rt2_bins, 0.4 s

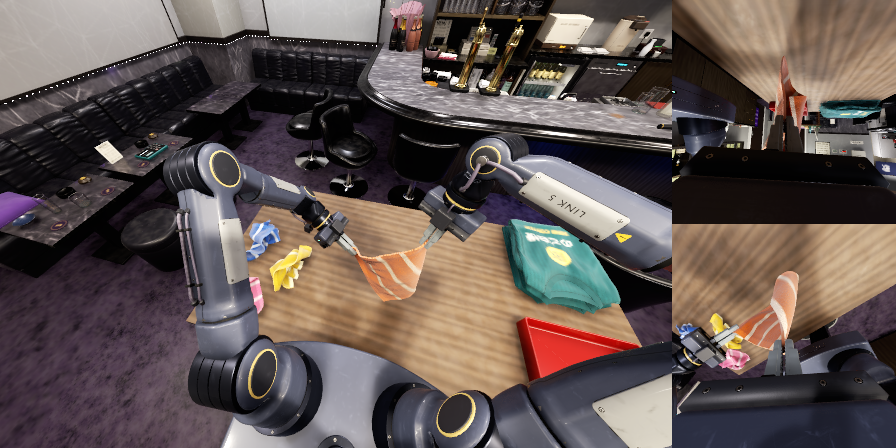R 396 -111 395, -9 19 -98, -58 -81 -10, 3. L 442 63 226, -22 -79 -57, 95 -30 3, 3. Base. Camera 48 19 819, 63 16 -76, 25 -97 0

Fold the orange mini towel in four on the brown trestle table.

0 127 128 127 129 129 123 241 129 129 129 131 128 127 255 128 128 128
